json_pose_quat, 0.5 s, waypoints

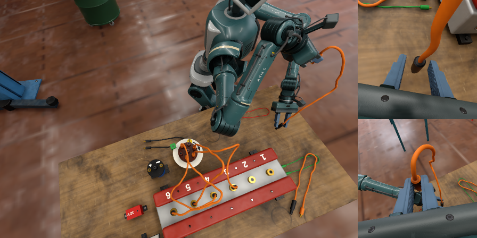R 317 -283 1287, 77 34 -54, 40 -92 0, 14. L 401 -318 872, 17 -72 -68, -95 -31 9, 37. Base. Camera 59 -799 1711, -19 39 -90, 95 32 -7
{"right": {"position": [0.317, -0.283, 1.287], "rotation": [0.098, -0.859, -0.180, -0.468], "gripper": 0.014}, "left": {"position": [0.401, -0.318, 0.872], "rotation": [0.269, 0.752, -0.522, 0.298], "gripper": 0.037}, "base": [0.000, 0.000, 0.000]}

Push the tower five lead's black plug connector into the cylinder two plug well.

{"right": {"position": [0.317, -0.283, 1.288], "rotation": [0.097, -0.859, -0.180, -0.469], "gripper": 0.000}, "left": {"position": [0.402, -0.319, 0.870], "rotation": [0.269, 0.752, -0.522, 0.299], "gripper": 0.000}}
